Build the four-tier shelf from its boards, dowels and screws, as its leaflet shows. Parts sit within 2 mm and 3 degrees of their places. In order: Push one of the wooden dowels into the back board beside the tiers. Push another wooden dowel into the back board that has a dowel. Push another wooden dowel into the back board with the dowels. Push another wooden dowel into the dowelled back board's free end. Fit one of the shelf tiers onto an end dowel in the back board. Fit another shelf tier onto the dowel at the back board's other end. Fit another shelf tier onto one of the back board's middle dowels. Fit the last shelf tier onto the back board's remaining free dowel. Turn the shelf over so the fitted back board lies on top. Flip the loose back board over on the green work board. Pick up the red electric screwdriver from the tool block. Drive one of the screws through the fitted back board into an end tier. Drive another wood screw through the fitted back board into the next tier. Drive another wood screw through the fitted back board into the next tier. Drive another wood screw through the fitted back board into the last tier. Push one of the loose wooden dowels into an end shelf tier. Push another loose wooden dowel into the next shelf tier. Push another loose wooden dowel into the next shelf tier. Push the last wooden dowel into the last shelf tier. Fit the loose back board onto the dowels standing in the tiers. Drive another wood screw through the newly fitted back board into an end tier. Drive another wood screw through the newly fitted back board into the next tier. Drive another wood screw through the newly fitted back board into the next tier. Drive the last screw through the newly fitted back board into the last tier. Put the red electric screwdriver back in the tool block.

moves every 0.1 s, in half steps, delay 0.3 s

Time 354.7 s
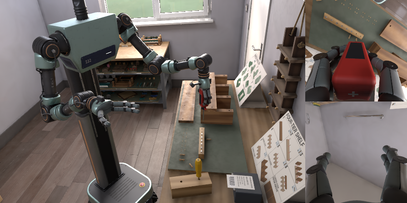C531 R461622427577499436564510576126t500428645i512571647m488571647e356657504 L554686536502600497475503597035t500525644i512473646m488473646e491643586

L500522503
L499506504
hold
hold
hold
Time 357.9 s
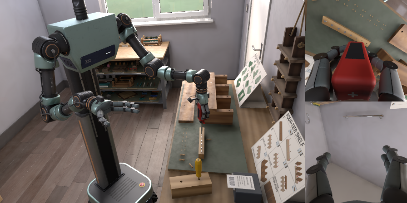C531 R461622427577499436564511576126t500428645i512571647m488571647e356657504 L552699531502600499475502597035t500525644i512473646m488473646e488643581

L497476503
L499468502
L499464502
L497462500
L497462500
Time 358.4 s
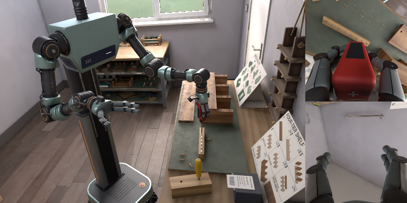C531 R461622427577499436564511576126t500428645i512571647m488571647e356657504 L552697531502600499475501597035t500525644i512473646m488473646e488643582

L497462503
L503454508
L511444520498500499500
L529436546497502497500
L545432576496504499500
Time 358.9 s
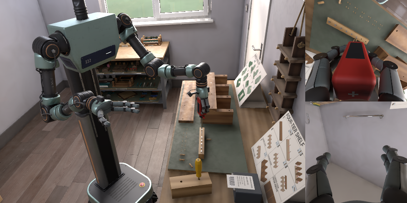C531 R461622427577499436564511576126t500428645i512571647m488571647e355657504 L552688531502600499475502597035t500525644i512473646m488473646e490642582

L555434592496504499500
L558438598495504496500
L552444598495504496500
L550446601497506495500
L543448603
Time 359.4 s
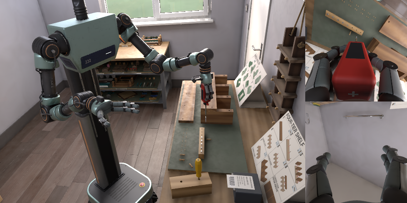C531 R461622427577499436564511576126t500428645i512571647m488571647e355657504 L563673547504600496478505597035t500525644i512473646m488473646e500638596

L537452606501504498500
L529460613503504503500
L526466620505502504500
L520476620506498505500
L519484622508496507500
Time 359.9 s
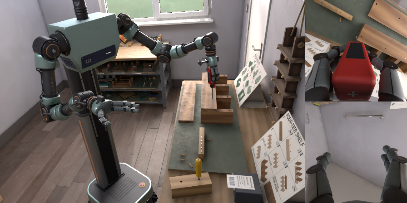C531 R461622428577499436564511576126t500428645i512571647m488571647e355657504 L575660573506600494482507598035t500525644i512473646m488473646e509629620

L520494618506494505500
L522502615503492503500
L523516596501492498500
L516528567501494496500
L507536535
